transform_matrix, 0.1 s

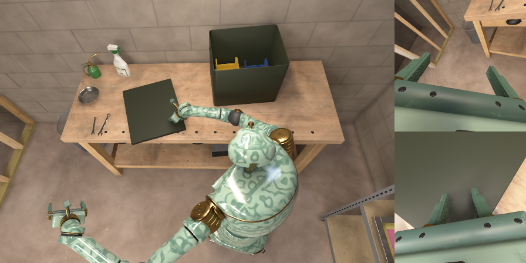R 702 -56 42, 59 16 -79, 27 -96 1, 43. L 514 642 321, 84 0 -54, -38 -71 -59, 110. Camera -69 326 1327, 39 -29 -87, -68 -73 -6
right matrix: 0.762 0.272 0.588 0.702 0.218 -0.962 0.162 -0.056 0.610 0.005 -0.793 0.042; gripper: 0.043
left matrix: 0.384 -0.383 0.840 0.514 -0.707 -0.707 0.001 0.642 0.594 -0.594 -0.543 0.321; gripper: 0.110

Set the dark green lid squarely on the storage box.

right matrix: 0.768 0.272 0.580 0.699 0.229 -0.962 0.148 -0.056 0.598 0.019 -0.801 0.034; gripper: 0.044
left matrix: 0.385 -0.384 0.839 0.516 -0.707 -0.707 0.001 0.642 0.594 -0.594 -0.543 0.321
